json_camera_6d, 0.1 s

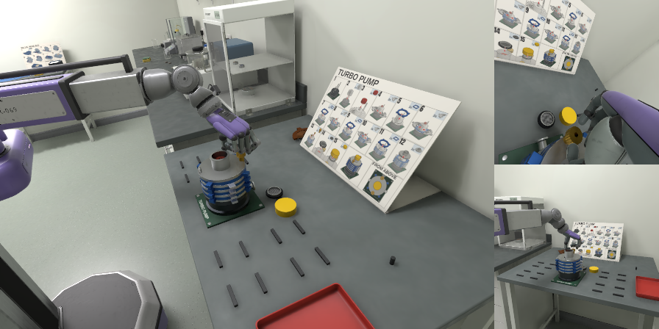R -17 -28 728, 10 84 54, 89 16 -42, 15, tips 17 24 104, 17 72 105, 6 36 87, -8 31 78, -18 33 70. Base. Camera 516, -11 -84 -54
{"arm": {"position": [-0.017, -0.028, 0.728], "rotation": [0.440, -0.525, 0.728, 0.892, 0.161, -0.423], "gripper": 0.015, "thumb": [0.017, 0.024, 0.104], "index": [0.017, 0.072, 0.105], "middle": [0.006, 0.036, 0.087], "ring": [-0.008, 0.031, 0.078], "little": [-0.018, 0.033, 0.070]}, "base": [0.000, 0.000, 0.000]}

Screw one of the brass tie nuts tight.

{"arm": {"position": [-0.017, -0.025, 0.731], "rotation": [0.440, -0.531, 0.724, 0.892, 0.160, -0.423], "gripper": 0.002, "thumb": [0.017, 0.034, 0.104], "index": [0.018, 0.062, 0.105], "middle": [0.006, 0.036, 0.087], "ring": [-0.008, 0.031, 0.078], "little": [-0.018, 0.032, 0.070]}, "base": [0.000, 0.000, 0.000]}
